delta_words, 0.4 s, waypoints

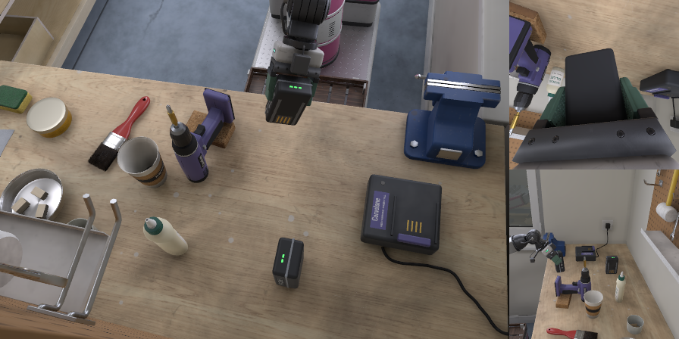R -3 717 513, -25 75 -62, 95 31 -1, 72. Camera 1734, -9 90 43, 99 10 0

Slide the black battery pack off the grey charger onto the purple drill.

R left 70 up 2 away 46 tipnear 5 cw 22 tipright 17 close 10
